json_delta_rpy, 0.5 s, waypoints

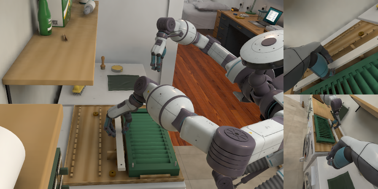R 553 -400 191, 0 -1 -100, 57 82 -1, 0, tips 21 51 153, 34 64 155, 9 63 154. L 795 41 75, -4 0 -100, -100 0 4, 23, tips 21 -35 153, 30 -78 155, 6 -79 155. Base. Camera 873 1059 825, -14 -87 -48, -99 12 7

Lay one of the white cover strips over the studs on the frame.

{"right": {"position": {"x": 0.3, "y": 0.1, "z": -0.2}, "rotation": {"roll": 0.2, "pitch": -0.2, "yaw": -0.2}, "thumb": {"thumb_x": 0.1, "thumb_y": 2.1, "thumb_z": -0.7}, "index": {"index_x": -0.8, "index_y": -1.7, "index_z": -0.6}, "middle": {"middle_x": 0.5, "middle_y": 0.1, "middle_z": -0.2}}, "left": {"position": {"x": 0.0, "y": 0.2, "z": 11.1}, "rotation": {"roll": 0.0, "pitch": 0.1, "yaw": -0.5}, "grip": 0.07, "thumb": {"thumb_x": 1.4, "thumb_y": -13.1, "thumb_z": -3.3}, "index": {"index_x": -0.3, "index_y": 9.8, "index_z": -2.5}, "middle": {"middle_x": -0.1, "middle_y": 4.9, "middle_z": -1.3}}, "base": {"forward": -0.1, "left": -0.2, "turn_left": 0.0}}
